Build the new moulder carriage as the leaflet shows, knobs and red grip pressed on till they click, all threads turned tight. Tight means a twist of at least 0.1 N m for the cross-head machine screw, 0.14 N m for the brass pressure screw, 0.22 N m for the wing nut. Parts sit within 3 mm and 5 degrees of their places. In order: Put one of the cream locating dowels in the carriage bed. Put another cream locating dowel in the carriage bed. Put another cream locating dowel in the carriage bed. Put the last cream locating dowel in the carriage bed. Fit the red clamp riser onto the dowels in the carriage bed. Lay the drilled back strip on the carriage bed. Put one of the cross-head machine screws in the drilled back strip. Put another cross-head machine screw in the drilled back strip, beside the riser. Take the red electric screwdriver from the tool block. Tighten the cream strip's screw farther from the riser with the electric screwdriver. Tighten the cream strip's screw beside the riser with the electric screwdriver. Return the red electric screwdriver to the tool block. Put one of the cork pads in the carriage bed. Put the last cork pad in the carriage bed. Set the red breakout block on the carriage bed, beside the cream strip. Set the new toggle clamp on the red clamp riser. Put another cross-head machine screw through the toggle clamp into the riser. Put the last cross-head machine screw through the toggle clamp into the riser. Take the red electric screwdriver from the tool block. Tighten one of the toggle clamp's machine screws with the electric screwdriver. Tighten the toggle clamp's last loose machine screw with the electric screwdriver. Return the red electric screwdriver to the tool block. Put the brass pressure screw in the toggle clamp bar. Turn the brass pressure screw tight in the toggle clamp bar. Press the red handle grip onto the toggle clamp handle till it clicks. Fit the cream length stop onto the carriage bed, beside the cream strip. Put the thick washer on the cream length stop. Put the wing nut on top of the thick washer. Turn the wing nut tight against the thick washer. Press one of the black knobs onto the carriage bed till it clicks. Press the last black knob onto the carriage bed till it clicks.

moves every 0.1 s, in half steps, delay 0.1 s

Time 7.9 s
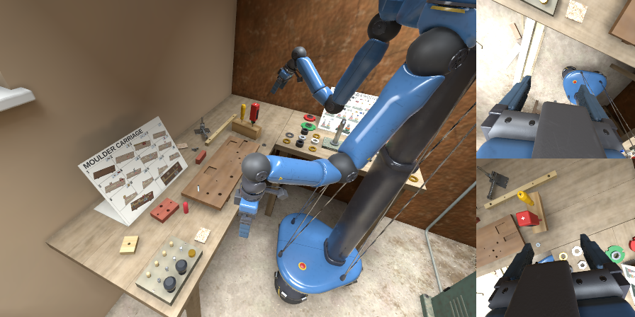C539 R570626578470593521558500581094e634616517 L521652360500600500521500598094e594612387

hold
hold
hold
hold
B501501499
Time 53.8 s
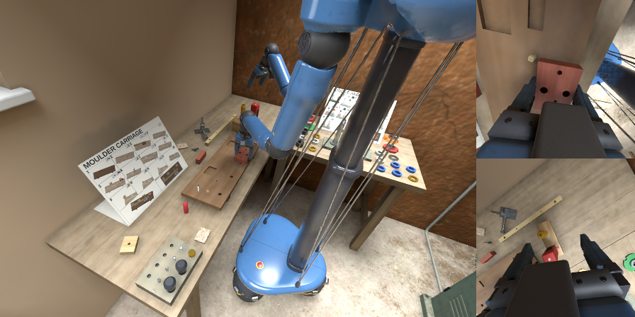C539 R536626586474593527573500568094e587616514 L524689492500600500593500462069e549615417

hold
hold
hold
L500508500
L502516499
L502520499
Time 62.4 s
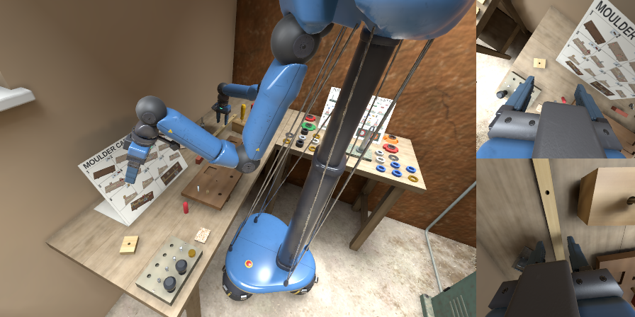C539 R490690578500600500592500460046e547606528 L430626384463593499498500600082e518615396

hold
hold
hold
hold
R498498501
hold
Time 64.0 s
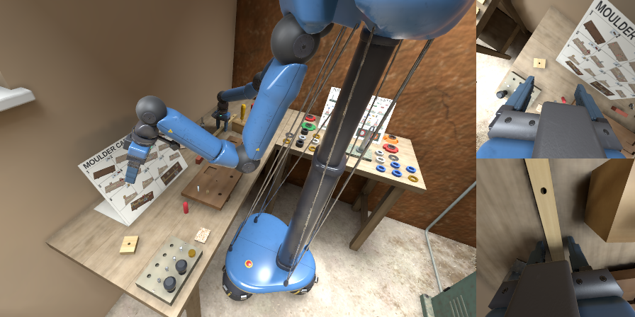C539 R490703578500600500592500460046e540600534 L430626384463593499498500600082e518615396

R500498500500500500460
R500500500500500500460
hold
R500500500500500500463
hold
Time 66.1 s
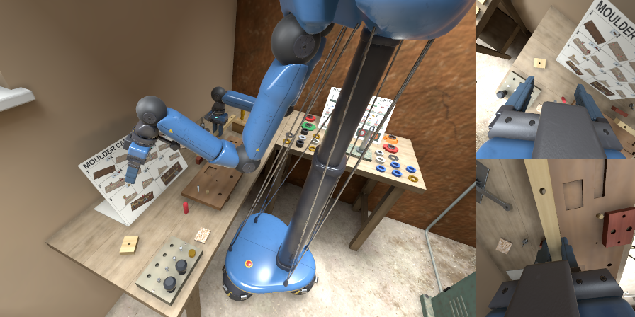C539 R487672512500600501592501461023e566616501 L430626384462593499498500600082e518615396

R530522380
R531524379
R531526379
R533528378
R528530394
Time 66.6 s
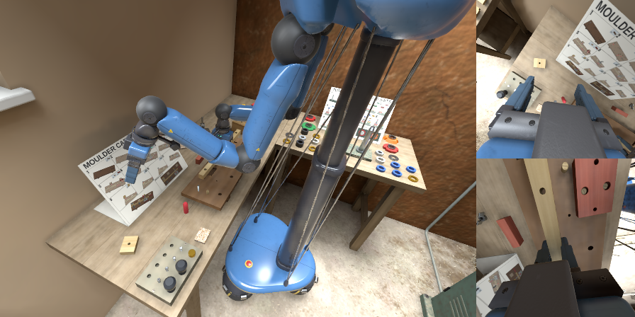C539 R495677482500600501592501461023e573617497 L430626384462593499498500600082e518615396

R519536426
R510532457
hold
R501502497
hold
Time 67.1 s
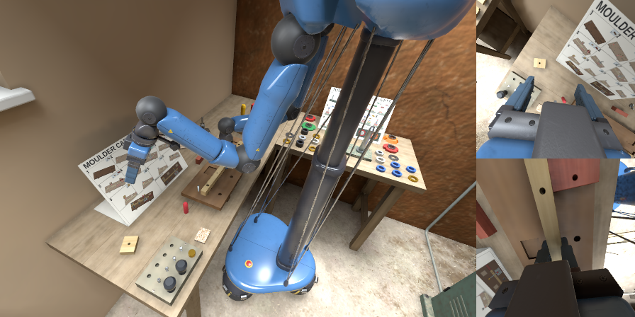C539 R499685464500600500592500461023e573617495 L430626384463593499498500600082e518615396

R502500499500498500500
hold
R500498500500500500500
R499502503
R497510504504498498500
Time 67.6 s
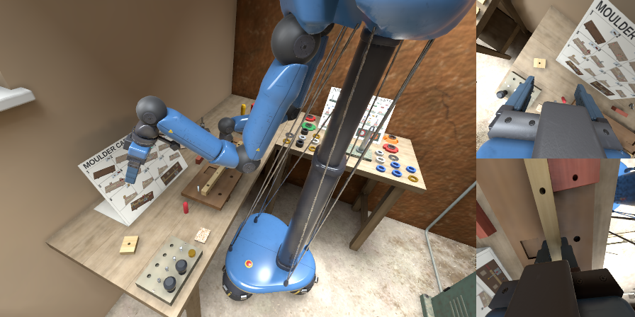C539 R499685464500600500592500462023e573617495 L430626384462593499498500600082e518615396

R497516504
R498516501
R500510500
R500504500
hold
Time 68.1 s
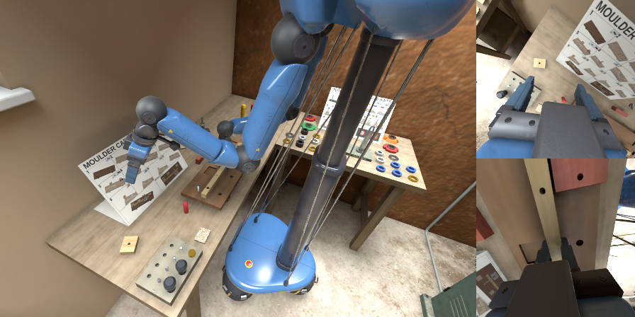C539 R499689465501600502593500463023e571617494 L430626384462593499498500600082e518615396

hold
R500508500
R500518500
R500520500
R500518500
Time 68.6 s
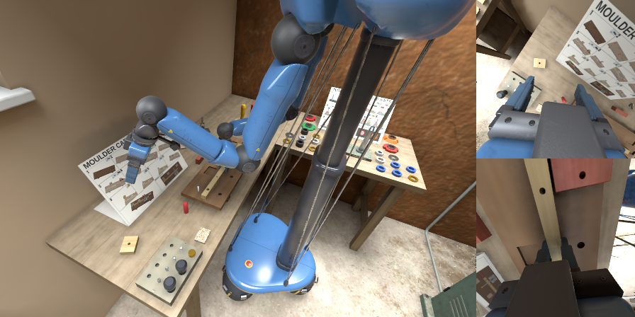C539 R499692465501600502593500462023e571617494 L430626384462593499498500600082e518615396

R504512503
hold
R504508503504500498500
hold
R504510503504500498513
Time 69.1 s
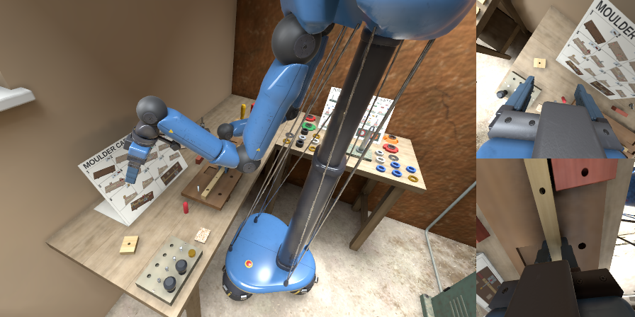C539 R499693464500600500593500462023e571617494 L431626384462593499498500600082e518615396

hold
hold
hold
hold
hold
hold
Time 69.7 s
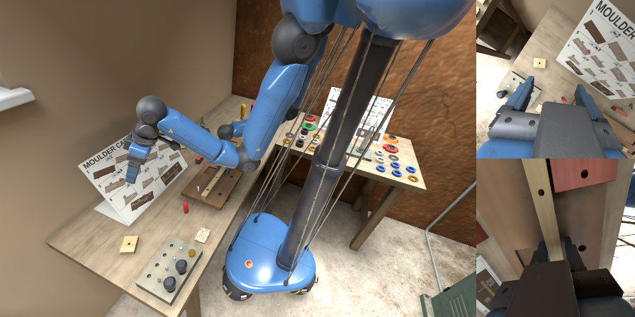C539 R499694465501600502593500462036e571617494 L431626384462593499498500600082e518615396

hold
R499474498 L511528477500502496460
R501448506501498502500 L522556451499504489460
R508442547504486503500 L531572433497506486460
R516444590506476504500 L535580427497506486500
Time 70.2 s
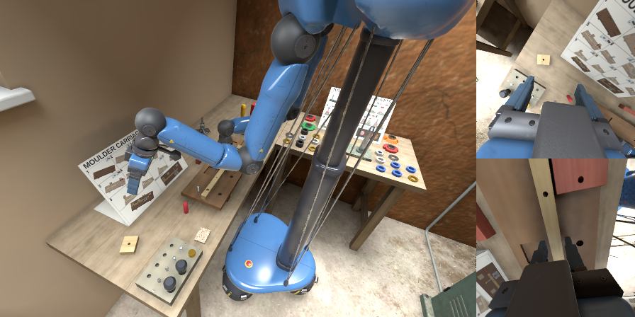C539 R499686467500600502594501465036e572617495 L434634377468595500500500600082e520616395

R519444609507472505500 L537584426497506486460
R520444615509470504500 L538582428497506486467
R520444617509470504500 L535582427498506483500
R520446615511470504500 L534582425498506483500
R518444616513470503500 L533582423497508486500
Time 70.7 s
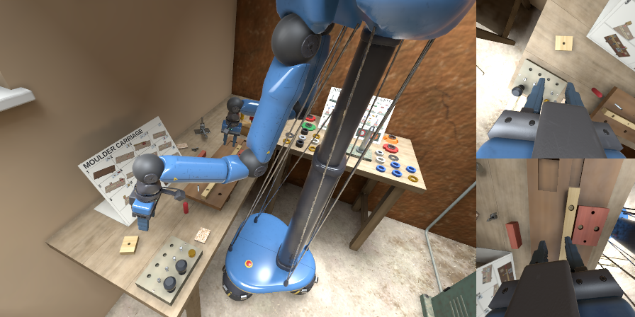C539 R504671497493599508599507491036e586617499 L444658356482598500507501600037e524616392

R518442616513470503500 L535584422497508486500
R520444615513470503500 L536584424498506483500
R520444615513470503500 L535578427499506485500
R520444615513470503500 L530566438498506487500
R520442615514470502500 L522550454497504490500
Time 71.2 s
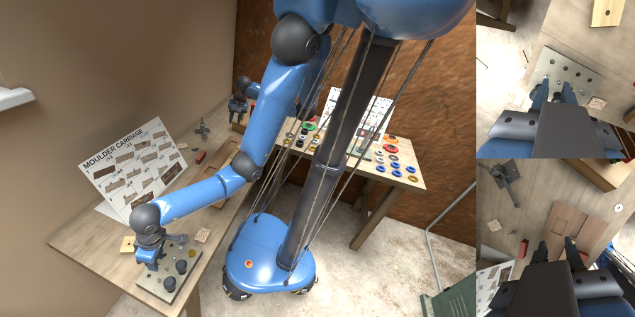C539 R509655529486598515597510521036e591617495 L453681335496600501514499599028e519614384

R520442615514470502500 L512526474497502495500
R519442618513470500500 L504506489
R519442618515470499500
R520444617515472499500
R520442617515472499500 L499500503
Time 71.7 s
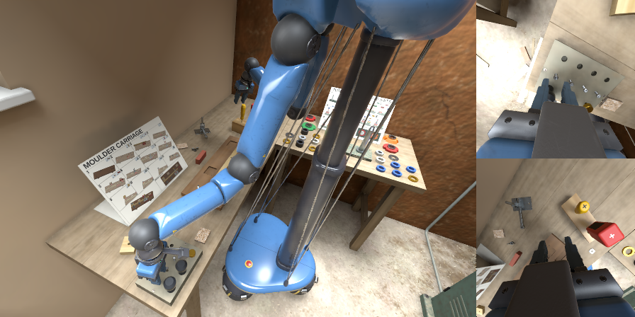C539 R514639560480596521587507549036e581618498 L456686330500600500515500599028e516613380

R519442614515472499500
R517450597513476500500
R514460578511482499500
R509478545508490498500
hold
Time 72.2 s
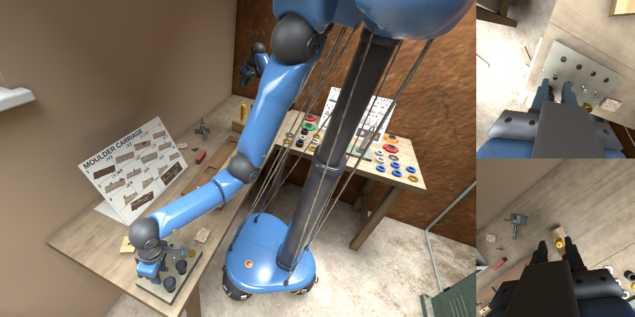C539 R519626586474593527574501567036e571616514 L455686331500600500515500599028e516613381

R500498500
R499498498500500500500
hold
L500502500
L497514499
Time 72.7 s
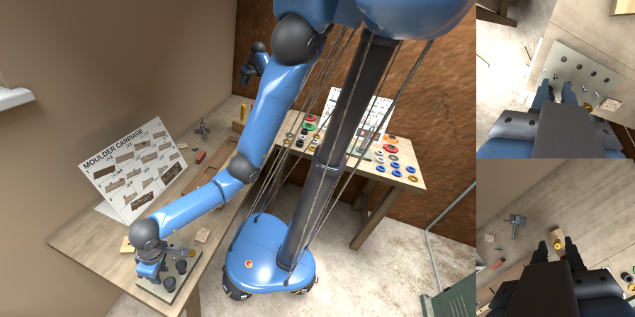C539 R519626587475593527573500568036e570615515 L455686331500600500515500599028e516613381

L492526497
L493532499
L497530499
L502518499
hold
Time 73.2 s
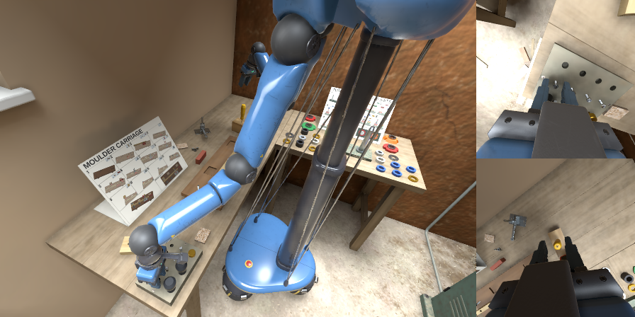C539 R519626587475593527574500568036e570616515 L454693330500600500515500599028e514612379

L500498500
L500498500500500500472
L500500500
hold
hold
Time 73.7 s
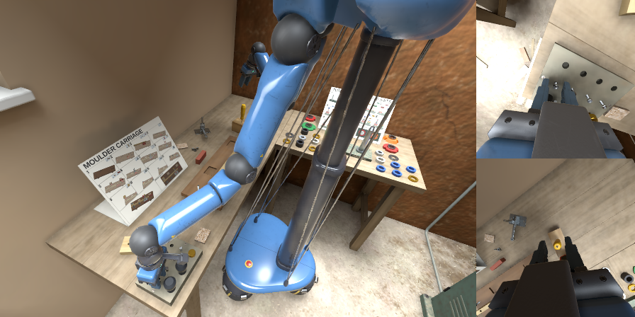C539 R519626587475593527574500568036e570616515 L454693330500600500515500599028e513612379

hold
hold
hold
hold
L500466500
L499434507500502500500
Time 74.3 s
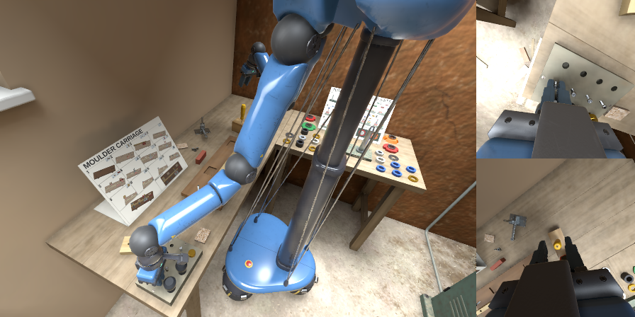C539 R519626587475593527574500568036e570616515 L454693330500600500515500599010e513612379

L497432544500510500500
L494442581500520500500
L496450605501524497500
L501454614502526499500
L507464617502528499500
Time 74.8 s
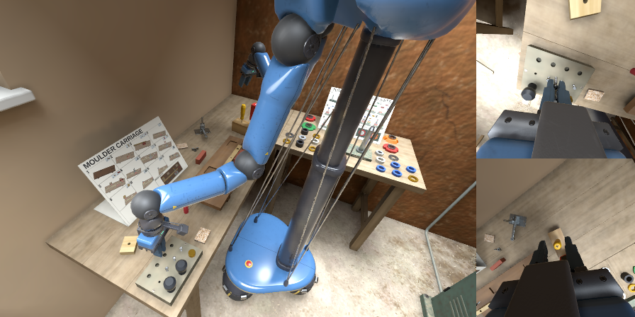C539 R519626587475593527574500568036e570616515 L453676348500600499530501595010e521615388

L517474619502528499500
L526486619502528499500
L533494620502530499500
L538498622502530499500
L539500623503530501500
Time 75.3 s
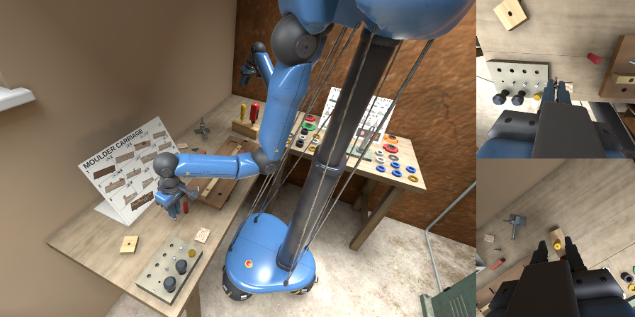C539 R519626587475593527574500568036e570616515 L459670381500600499555500584010e535618398

L538502622503530501500
L538502622502528499500
L538502622502528499500
L542500620502530499500
L549500616502530499500
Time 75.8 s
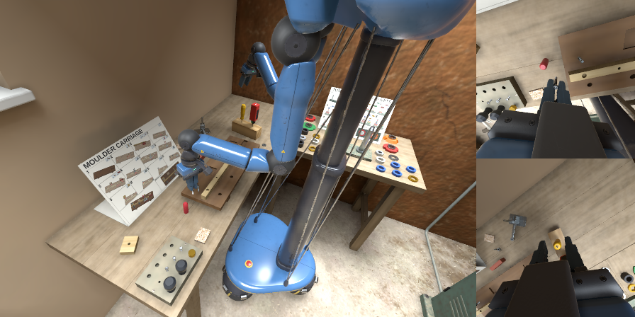C539 R519626587475593527574500568036e570616515 L470671415500600499576501566010e547617398

L557500610503530501500
L568500605503530501500
L573502598502528499500
L560514575502522499500
L538526548504514498500
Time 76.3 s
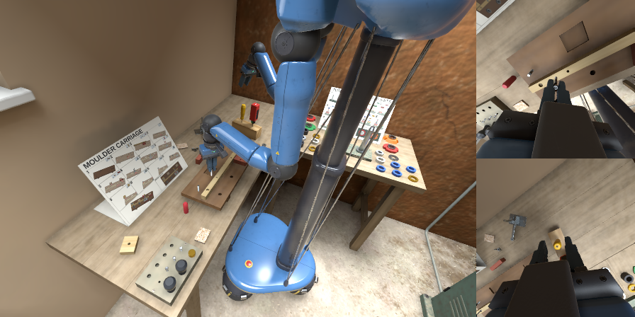C539 R519626587475593527574500568036e570616515 L487671443499600499590501543010e548617392

L518520522
hold
hold
hold
L504512498
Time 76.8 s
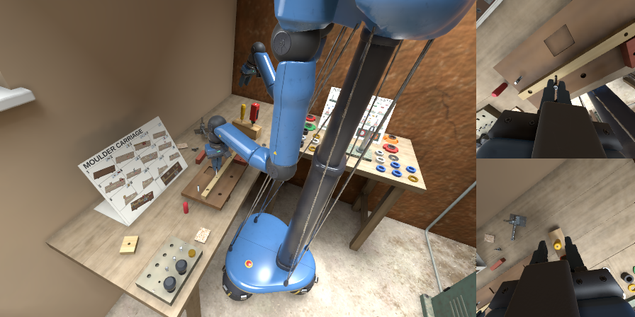C539 R519626587475593527574500568036e570616515 L491674447500600501592500539010e547617391

L506522495
L504520496
L502516499
L502510499
hold
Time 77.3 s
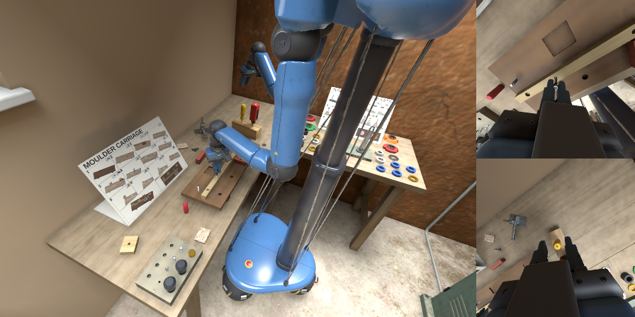C539 R519626587475593527574500568036e570615515 L491679447500600500592500539010e548617390

hold
hold
L501518502
L501536502
L501534502
L500524500
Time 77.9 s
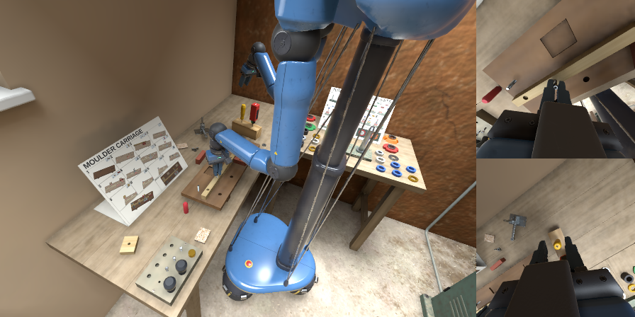C539 R519626587475593527574500568036e570616515 L492683447500600500592500539010e548617390

L502512499
hold
hold
L503502501499500498514
hold
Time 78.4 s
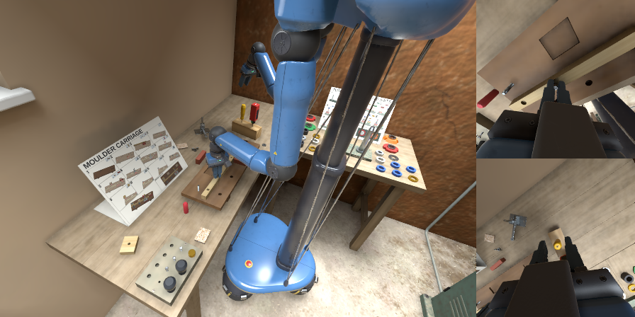C539 R519626587475593527574500568036e570615515 L491686447500600500592500539010e547617390

hold
hold
hold
hold
hold
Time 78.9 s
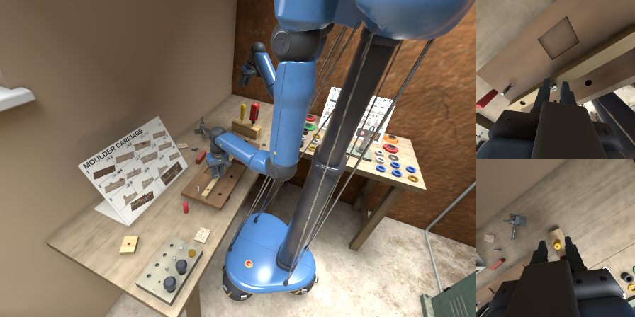C539 R519626587475593527574500568036e570616515 L492687447500600500592500539024e547617391

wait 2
L500486500
L495474494500498500505
L473472460500484500500
L450476422500468500500
L439478405500460500500
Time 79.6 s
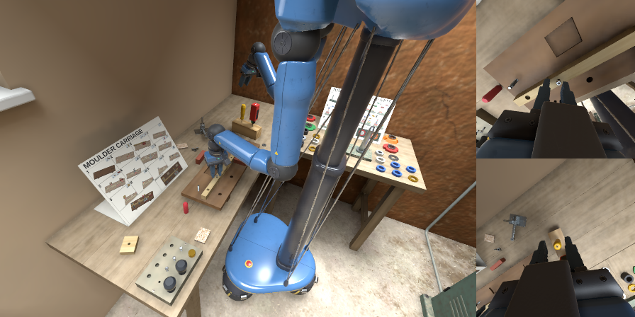C539 R519626587475593527574500568036e570616515 L489682443500600500590500544024e549617390

L437478400498458501500
L440480398498458501500
L446484395498456501500
L452488390498456501500
L457494387497458499500
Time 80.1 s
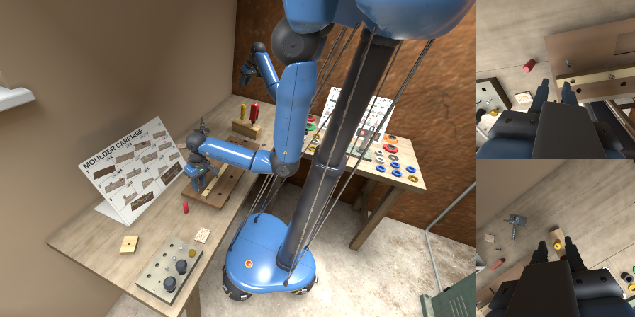C539 R519626587475593527574500568036e570616515 L473677416500600501566499575029e550617396

L461498385497458499500
L462498383496456502500
L463500382496456502500
L464500384498458501500
L464500384497456499500
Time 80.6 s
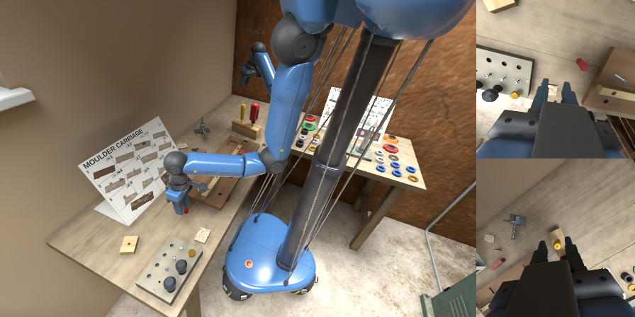C539 R519626587475593527574500568036e570616515 L462676384500600501530499595029e540618400

L464500384497456499500
L464500384498458501500
L468502386498458501500
L489516403497458499500
L511532423497462499500
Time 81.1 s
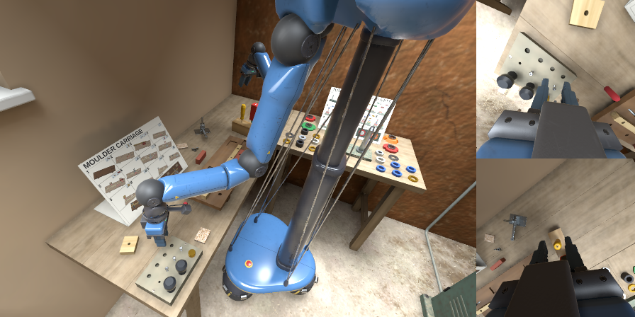C539 R519626587475593527574500568036e570616515 L452676352500600501489499599029e522616390

L530544447498470501500
L537544471498478501500
L526526489500488500500
L508506498
hold
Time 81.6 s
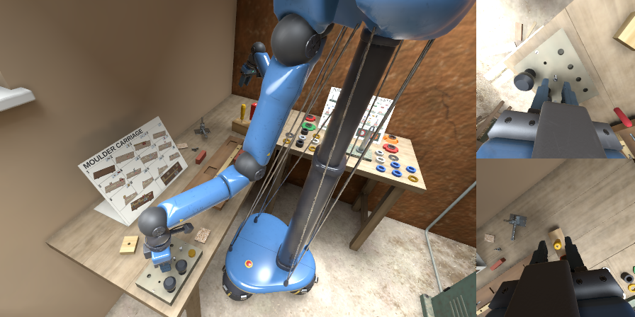C539 R519626587475593527574500568036e570616515 L459686340500600501465500594029e522615386

hold
hold
hold
L500516500498498501500
L499530498
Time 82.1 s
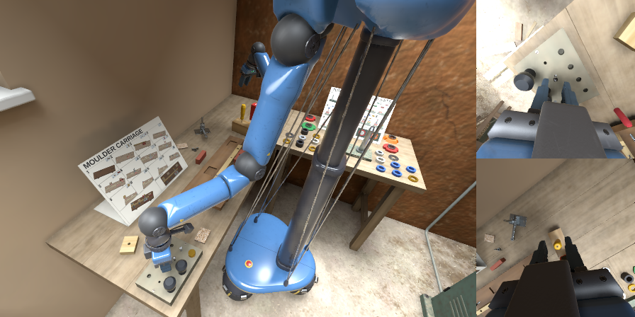C539 R519626587475593527574500568036e570616515 L458686340500600500465500594029e522615387

L499532498
L499530498
L499518498
hold
hold
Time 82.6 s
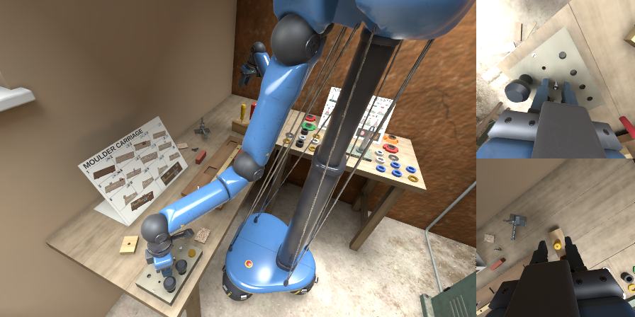C539 R519626587475593527574500568036e570616515 L458694339500600500464500593029e520615386

L501500502500500500472
hold
hold
hold
hold
